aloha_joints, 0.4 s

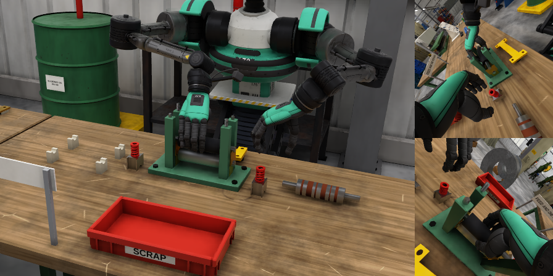R joints 102 30 -97 103 58 -68 70, 541 1 89, 0 1 -100, 98 21 0, 31, tips 16 25 124, 21 73 126, 5 70 125, -12 67 122, -28 87 110. L joints 92 43 -74 64 115 -86 -69, 582 212 136, -1 0 -100, 0 100 0, 49, tips 15 -15 124, 22 -78 126, 4 -79 126, -12 -78 122, -27 -81 109. Torso joints 234. Base. Camera 1677 408 637, -87 -30 -40, -34 94 3
[1.605, 0.747, -1.293, 1.118, 2.012, -1.496, -1.198, 0.51, 0.015, -0.015, 0.124, 0.022, -0.078, 0.126, 0.004, -0.079, 0.126, -0.012, -0.078, 0.122, -0.027, -0.081, 0.109, 1.773, 0.520, -1.691, 1.795, 1.010, -1.181, 1.214, 0.32, 0.016, 0.025, 0.124, 0.021, 0.073, 0.126, 0.005, 0.070, 0.125, -0.012, 0.067, 0.122, -0.028, 0.087, 0.110, 0.234, 0.000, 0.000, 0.000]

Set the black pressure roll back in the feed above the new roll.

[1.608, 0.744, -1.291, 1.121, 2.011, -1.497, -1.190, 0.55, 0.015, -0.013, 0.124, 0.021, -0.080, 0.125, 0.004, -0.081, 0.125, -0.012, -0.081, 0.122, -0.027, -0.083, 0.109, 1.775, 0.521, -1.686, 1.796, 1.015, -1.187, 1.212, 0.36, 0.016, 0.023, 0.124, 0.022, 0.075, 0.126, 0.005, 0.072, 0.125, -0.012, 0.070, 0.122, -0.028, 0.088, 0.110, 0.235, 0.000, 0.000, 0.000]
